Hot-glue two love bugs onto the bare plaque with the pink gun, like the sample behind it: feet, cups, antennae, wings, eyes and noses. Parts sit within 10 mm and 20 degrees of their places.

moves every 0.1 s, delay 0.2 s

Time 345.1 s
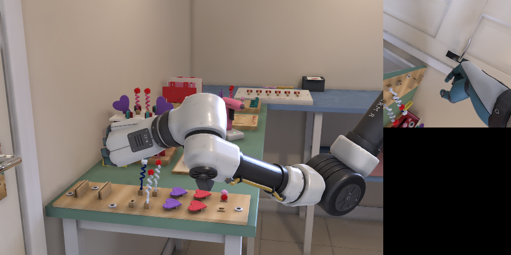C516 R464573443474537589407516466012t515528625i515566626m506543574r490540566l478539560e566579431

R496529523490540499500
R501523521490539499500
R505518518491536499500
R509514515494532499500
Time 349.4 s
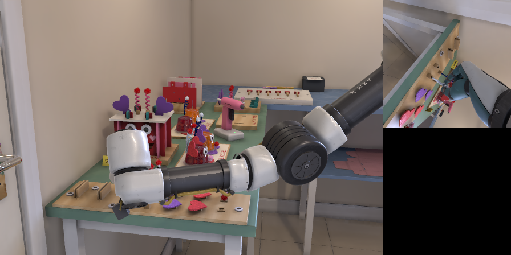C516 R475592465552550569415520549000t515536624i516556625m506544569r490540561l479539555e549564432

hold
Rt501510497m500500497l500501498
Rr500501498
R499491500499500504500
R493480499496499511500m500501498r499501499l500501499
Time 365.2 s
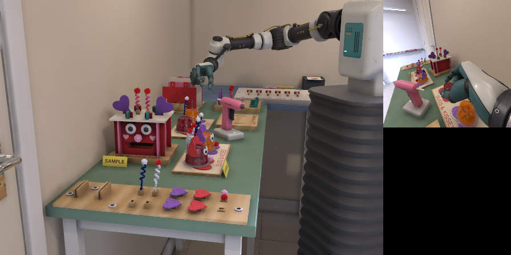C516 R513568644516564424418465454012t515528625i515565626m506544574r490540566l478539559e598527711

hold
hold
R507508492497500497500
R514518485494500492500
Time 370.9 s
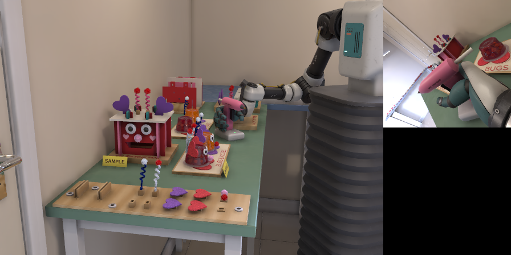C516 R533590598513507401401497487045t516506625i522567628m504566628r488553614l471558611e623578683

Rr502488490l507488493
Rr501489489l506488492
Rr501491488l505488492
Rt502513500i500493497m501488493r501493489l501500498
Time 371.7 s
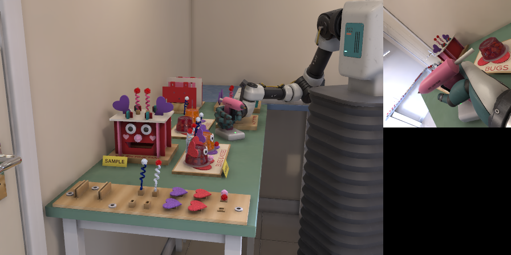C516 R533590598513507401401497487014t517517625i521549623m505544619r491526586l481534597e623578683

Rt499502501i499497497m500497495r500499492l504496493
Rt497494501i499496497m500498495r500499492l504496492
Rt496486501i500497496m500498495r499499492l504496493
Rt495480499i500497496m500499495r499500492l503497493
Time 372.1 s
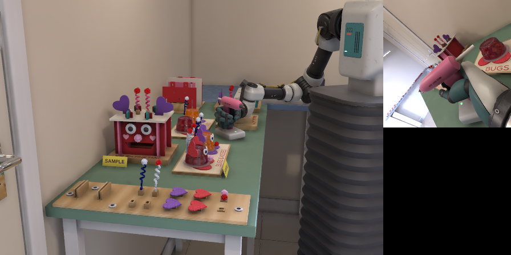C516 R533590598513507401401497487000t518526625i520544619m505539612r492525577l482529591e623578683

Rt496479498i500497496m500499495
hold
Rt500515499i500496495m500499497
Rt501519500
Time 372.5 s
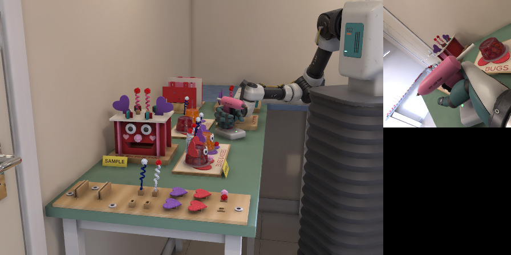C516 R533590598513507401401497487020t513504624i520539614m505537605r492524574l482526585e623578683

R501497498i500497496
R501487499t501508500i500498496
R500475499501499500500t501506500i500498496
R493465502506497500500t501504500i499498496
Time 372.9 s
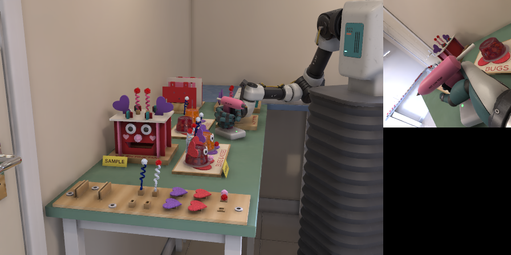C516 R533590598513507401401497487001t513520624i520535609m505536603r492524574l482526585e623578683

R484463504512496499500
R470461510520497498500t500496500i500499498
R458463517527501497500t500492500i500500498
R449468525530506495500t499490500
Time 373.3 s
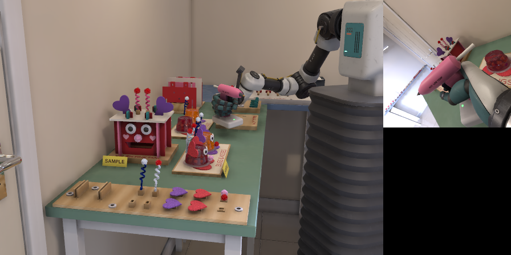C516 R530578599517517403402499482000t514523624i519533604m505536603r492524574l482526585e619574688

R445477529531510493500t498492500
R448491527532508492500t496499499
R451500522533504492500t498505499
R455506514535498493500
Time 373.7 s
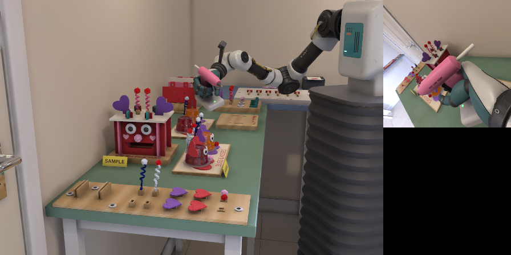C516 R508569611513555417401513493007t512513624i519533602m505536603r491524574l482526585e596570683

R458506507537494494500
R459504506539494494500
R458501510539498495500
R459503515538502496500
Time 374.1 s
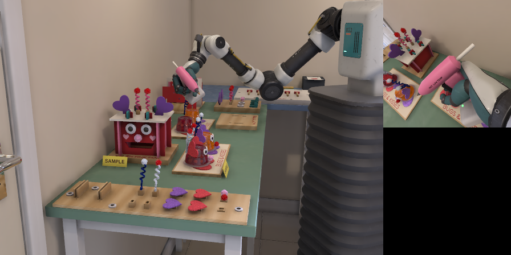C516 R493573617519581445402522497002t511518623i519533602m505536603r491524574l482526585e579571661

R462508519536504496500
R467516519532503496500
R473522517528500495500
R478527515525498495500
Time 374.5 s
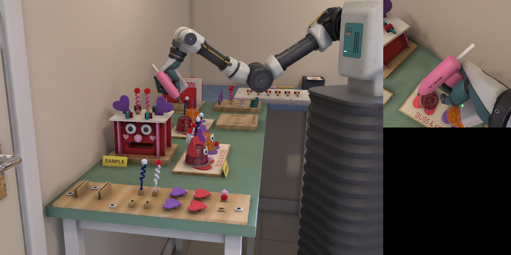C516 R477575625524596486404526512002t511518623i519533602m505536603r491524574l482526585e563558634

R485525511521496495500
R491522507516495496500
R497514502509496498500
hold
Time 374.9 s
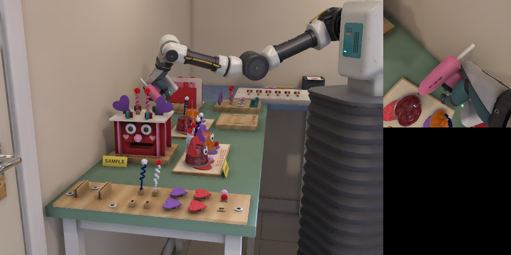C516 R469585632531594515406528519002t511518623i519533602m505536603r492524574l482526585e556546625

hold
hold
hold
hold
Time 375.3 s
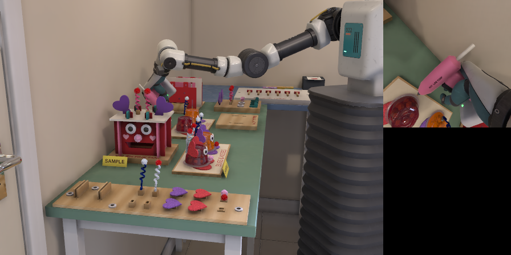C516 R468588633531593520406528518002t511518623i519533602m505536603r492524574l482526585e556544623

R503497499501500500500
hold
R503497500
hold
hold
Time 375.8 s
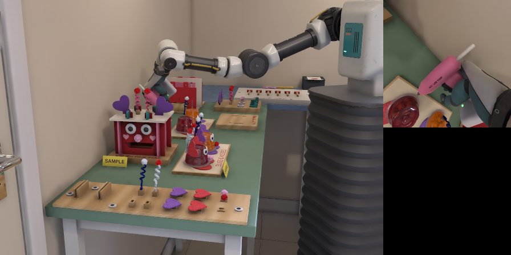C516 R469588633532592521406528518002t511518623i519533602m505536603r492524574l482526585e556544623

Ri500498495m501498494
hold
Ri500499495m500498495
Ri500499497
Ri500499495
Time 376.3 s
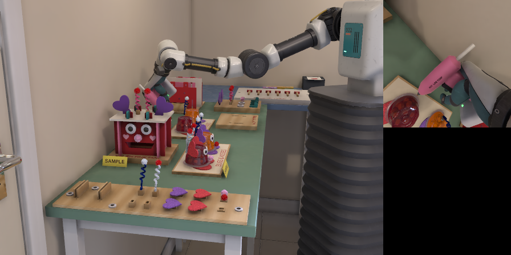C516 R469588633532592521406528518000t511518623i519532597m505534597r492524574l482526585e556544623

Ri500499494m500500499
hold
Ri500499499
Ri500497500
hold
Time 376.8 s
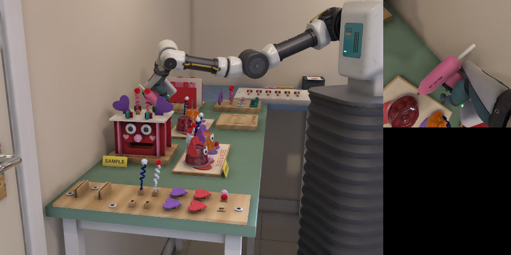C516 R469588633532592521406528518001t511518623i519532595m505534596r492524574l482526585e556544623

Ri500496497
Ri500497496m501500499
Ri499498494m501500498
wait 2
Ri500501500m499500501
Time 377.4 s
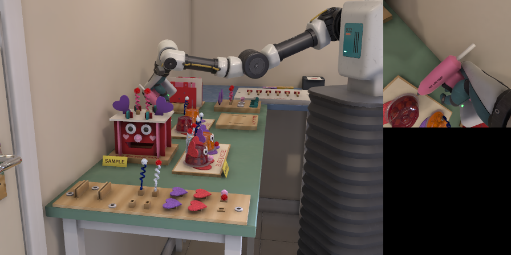C516 R469588633532592521406528518000t511518623i519531595m506535595r492524574l482526585e556544623

R502496499i501501500m498499502
Ri501501500m498499503
Ri501500498
Ri500498497m501500499
Ri500497495
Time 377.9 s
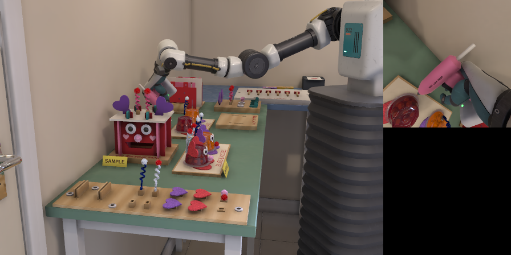C516 R469587633532592521406528518001t511518623i520533596m504534598r492524574l482526585e556544623

R504499499
R509501498500499501500
R512503497499498501500i499499499
R513503497499498501500i499498499
R510501498i498497498
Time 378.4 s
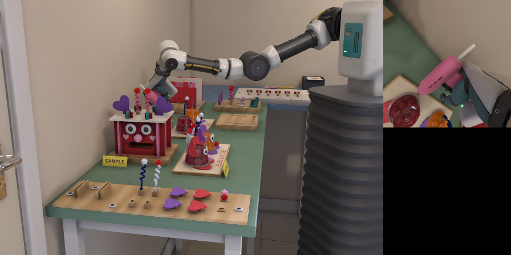C516 R471589632531593521405528517000t511518623i520532596m505534597r492524574l482526585e558549623

R509500499i498497496m500500499
Ri499497495m501500498
Ri500497494
hold
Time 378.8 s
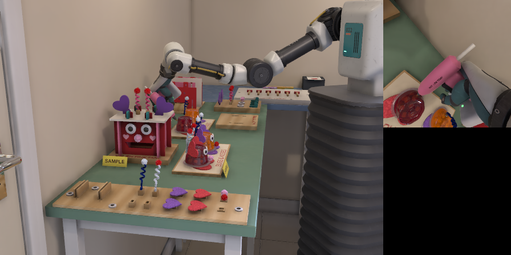C516 R474590632530593521405527516000t511518623i518531596m505534596r492524574l482526585e560553624

hold
Ri500499494m499495489
Ri500497493m499494488
Rm499495491
Rt500501500m500496493l503499497
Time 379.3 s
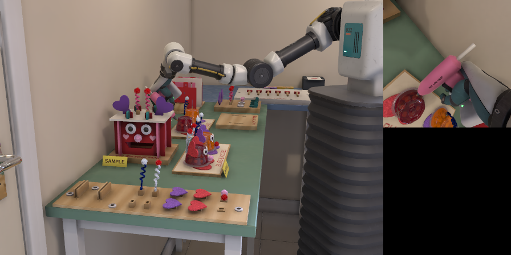C516 R474590632530593521405527516000t511518623i519531594m506534592r492523573l482526585e560553624

Ri500498495
Rl503500496
Rt500502500l503500497
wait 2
Ri500499494m500496489
Rm500495488
Rm500495489
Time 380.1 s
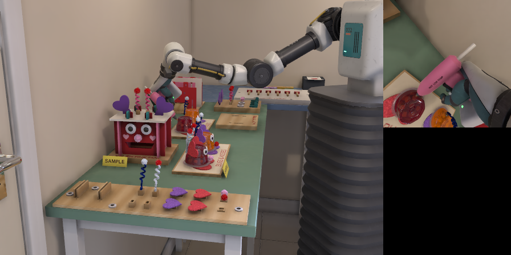C516 R474590632530593521405527516000t511518623i519531592m506533591r492523573l482525583e560553624

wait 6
Ri500499494m500497490
Ri499499493m500496489
hold
hold
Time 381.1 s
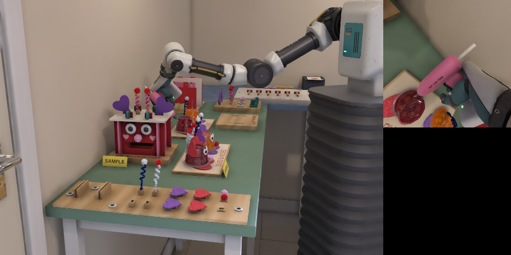C516 R474590632530593521405527516000t511518623i519532589m506533589r492523573l482525583e560553624

Ri500498495
Rt500502500
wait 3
R501498501
R500499504
R499501506
R499504506
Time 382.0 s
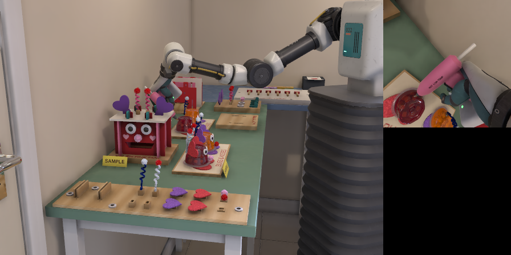C516 R474590632530593521405527516000t511518623i519532588m506534588r492523573l482525583e560553624

R499505504
hold
hold
hold
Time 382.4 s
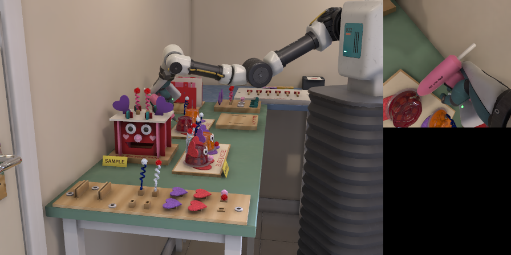C516 R473592635530593521405528516000t511518623i519532588m506534588r492523573l482525583e560553625

hold
Ri500501506m500502508
Rm500505510
Ri501501506m500508512
Rt500501500i500500505m500506510
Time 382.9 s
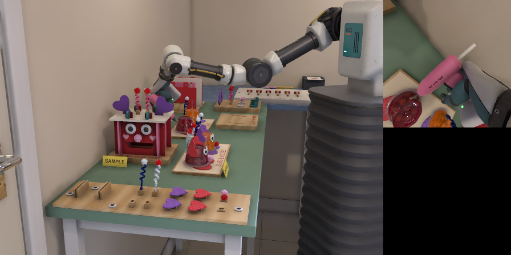C516 R473592635530593521405527516000t511519623i519532591m506534590r492523573l482525583e560553625

Rm500500505
Ri500499504m500496501
Ri500500502m500496498
hold
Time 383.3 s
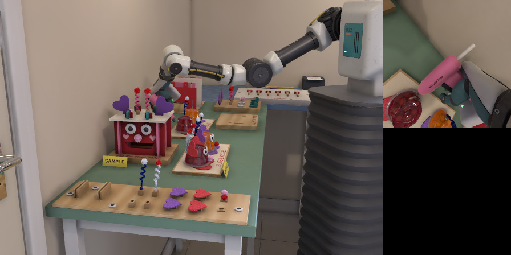C516 R473592635530593521405527516003t511519623i519533600m506541604r492524574l482526583e560553625

hold
R494489497499500501500
R489479494496500501500
R496467485487501502500
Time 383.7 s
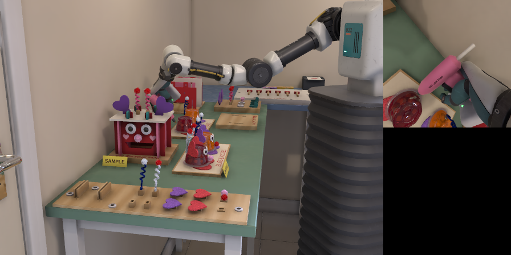C516 R472592634530593520405527516001t511519623i519533602m506537602r492524574l482526583e559552625

R511463477479501502500
R527467468472498502500
R536475463470493500500
R542485459469490499500
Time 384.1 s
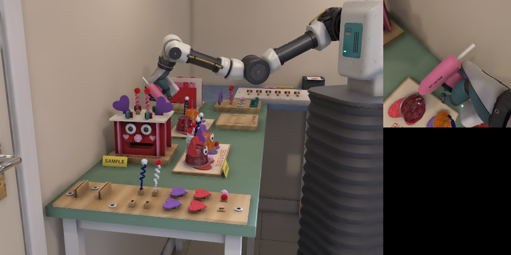C516 R472582628528596503405527511001t511519623i519533602m506537602r492524574l482526583e558550626

R547493455467491500500
R553502453465494501500
R559503453463497502500
R561496454462503504500
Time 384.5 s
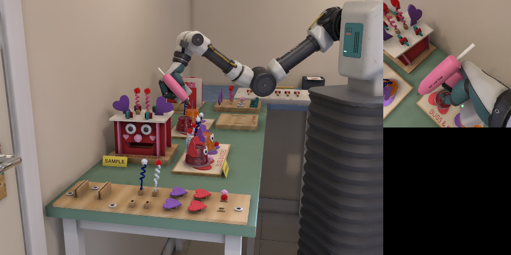C516 R490577608528588462404526488001t511519623i519533602m506537602r492524574l482526583e570567638

R562488456461507505500
R569489457459505506500
R577494459458499507500
R579504467460496507500
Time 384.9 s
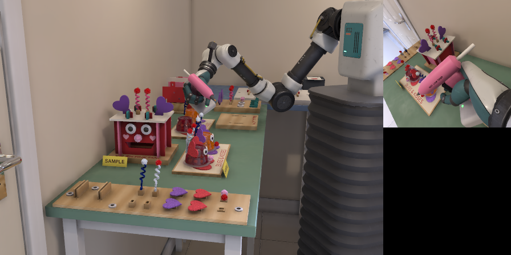C516 R509575593521566428402514484001t511519623i519533602m506537602r492524574l482526583e587580648

R575516478463498505500
R566527489467501503500
R548534497475503501500
R528536501485504500500
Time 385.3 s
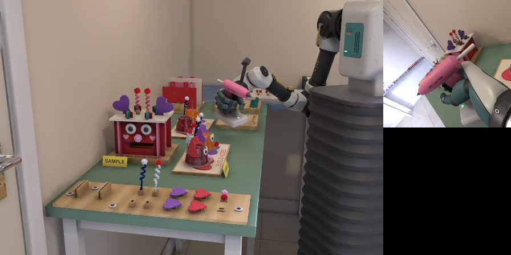C516 R537576581520525405402496479001t511519623i519533602m506537602r492524574l482526583e620590658

R511530502
R504522500
R500510499
hold
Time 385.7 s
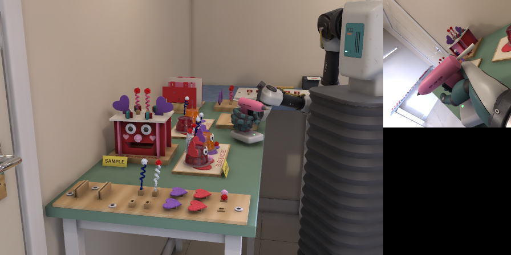C516 R547588581516507401402492484001t511519623i519533602m506537602r492524574l482526583e638588662

hold
Ri500500499r500500497l503499498
Rr500500498l501500499
Rt500499500i500501501m500501500r500501500l499500500
Rt500497500i500503502m500503501r499502501l499502501
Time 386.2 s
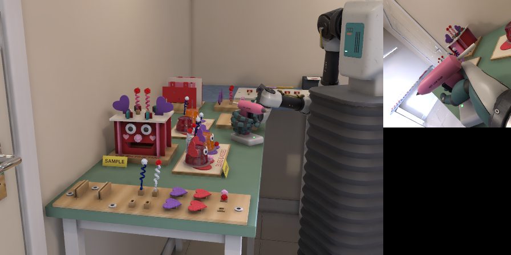C516 R547590581516507402402492484001t511519623i519533601m506537602r492523574l481526584e638588662

Rt500495501i501504503m500505502r499503501l499503502
R500500499t501480502i502527518m498532517r497526530l496531522
R500499501t502474500i502540521m498538519r497562543l496556525
R497497518t503474497i501536516m499537516r496564536l495551518
R494493538t504485497i500528506m500522506r499538514l497530503
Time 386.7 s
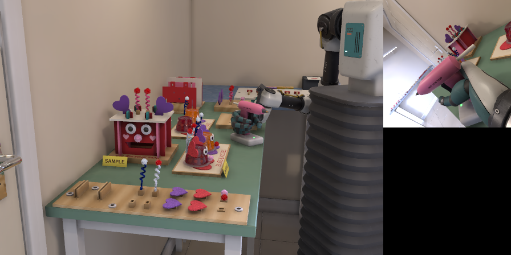C516 R547590581516507402402492483033t512505626i521550615m504556614r490537595l478544601e638588663

R492492554t502502500i500518502m500515503r500513502l499512498
R490494556503500503500t500511502i500512500m500509501r500503501l499508497
R493492537500500500500t499513502i500506500r500503501l499507498
R496492515t500508500l499505498
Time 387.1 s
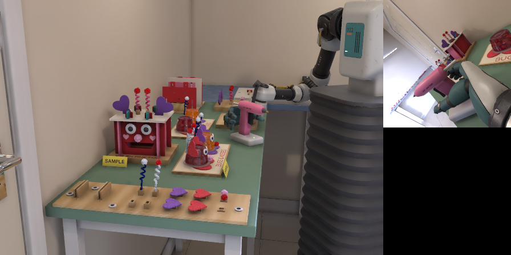C516 R545588596516508402402492483083t515491624i521588626m504588625r488590621l474588610e632579683

R501494499497500498500i500502500m500501500r500501500
R501497496r500501500
hold
hold
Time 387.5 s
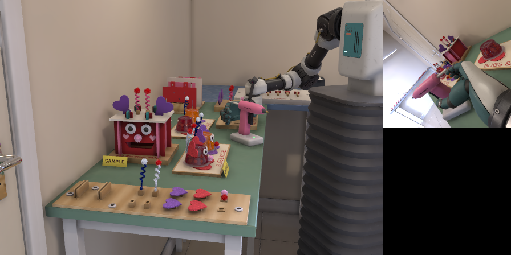C516 R544587603516507402402492484076t515501624i521592626m504592625r488592622l473590609e624565698

Ri499501500
Rt500497500i498504500m500488497r500494499l499503499
Rt500493500i497508500m501468485r500471492l501487502
Rt500489500i495510499m502456462r502452470l505459492
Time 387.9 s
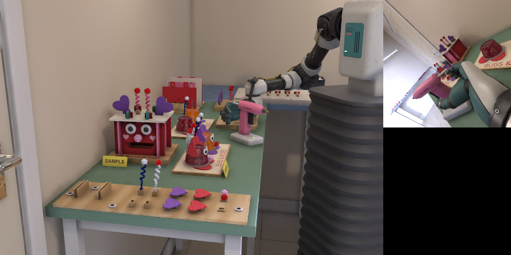C516 R544587603516507401402492484076t515501624i521593626m504591625r488593622l473590609e624566698

Rt500490499i496508498m502468457r502458453l506449467
Rm501486471r502479456l504468450
Rr501496476l501493462
Rm501499494l500501485
